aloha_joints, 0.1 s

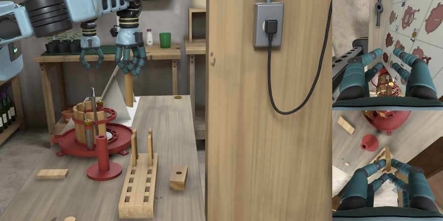R joints 107 43 -97 96 103 -94 19, 489 -180 320, 0 -1 -100, 83 55 -1, 4, tips 19 -9 130, 19 12 131, -19 6 131, -19 -4 131. L joints 117 88 -118 128 90 -89 -141, 362 338 231, 0 0 -100, 100 -1 0, 21, tips 18 19 131, 19 -18 131, -19 -19 131, -19 19 131. Torso joints 747. Base. Camera 387 -1365 596, 16 93 -33, 98 -18 -3
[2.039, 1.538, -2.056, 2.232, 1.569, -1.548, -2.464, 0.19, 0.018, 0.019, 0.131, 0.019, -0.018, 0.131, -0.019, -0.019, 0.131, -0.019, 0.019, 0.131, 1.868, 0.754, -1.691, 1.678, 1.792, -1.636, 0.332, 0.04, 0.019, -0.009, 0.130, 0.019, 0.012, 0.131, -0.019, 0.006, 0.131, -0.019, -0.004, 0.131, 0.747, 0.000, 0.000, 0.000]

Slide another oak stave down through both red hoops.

[2.039, 1.540, -2.056, 2.233, 1.569, -1.547, -2.465, 0.20, 0.018, 0.019, 0.131, 0.019, -0.019, 0.131, -0.019, -0.019, 0.131, -0.019, 0.020, 0.131, 1.852, 0.598, -1.668, 1.645, 1.805, -1.610, 0.255, 0.00, 0.019, 0.003, 0.124, 0.019, -0.008, 0.121, -0.019, -0.015, 0.119, -0.019, 0.017, 0.118, 0.747, 0.000, 0.000, 0.000]
